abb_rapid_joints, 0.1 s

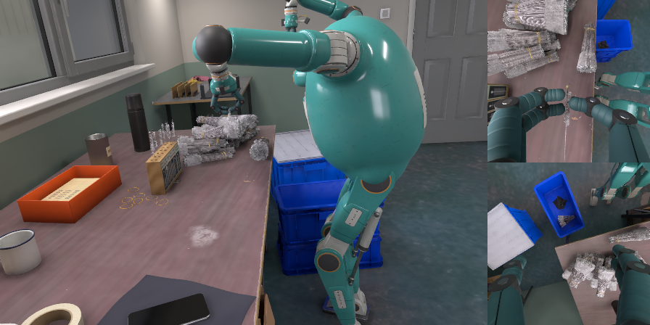R joints -28 103 69 108 113 -112 -63, 298 -451 1141, 0 0 -100, 0 100 0, 126, tips 0 -75 146, 12 74 147, -12 74 147. L joints 97 69 -78 120 104 -60 84, 410 91 975, 2 -39 -92, -97 -24 8, 4, tips 0 9 129, 12 -13 130, -12 -12 130. Torso joints 464. Base. Camera -108 1318 1273, 34 -87 -35, -94 -34 -8
T_ROB_R: MoveAbsJ [-27.9,103.1,69.4,108.1,113.4,-111.9,-62.7], vmax, fine, tool0;
T_ROB_R: g_MoveTo 126.1;
T_ROB_R: Set_thumb [0.0,-74.9,145.6];
T_ROB_R: Set_index [11.5,73.6,146.7];
T_ROB_R: Set_middle [-11.5,73.6,146.7];
T_ROB_L: MoveAbsJ [97.2,69.2,-78.3,119.6,103.5,-60.2,83.9], vmax, fine, tool0;
T_ROB_L: g_MoveTo 4.3;
T_ROB_L: Set_thumb [0.0,8.9,128.7];
T_ROB_L: Set_index [11.5,-12.8,129.5];
T_ROB_L: Set_middle [-11.5,-12.2,130.4];
Set_torso [464.2];
Set_base [0.0,0.0,0.0];

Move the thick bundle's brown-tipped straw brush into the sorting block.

T_ROB_L: MoveAbsJ [96.2,77.1,-78.8,128.3,88.2,-51.2,107.4], vmax, fine, tool0;
T_ROB_L: g_MoveTo 0.0;
T_ROB_L: Set_thumb [0.0,4.0,125.5];
T_ROB_L: Set_index [11.5,-9.9,128.4];
T_ROB_L: Set_middle [-11.5,-7.5,128.2];
Set_base [0.0,-0.1,0.0];
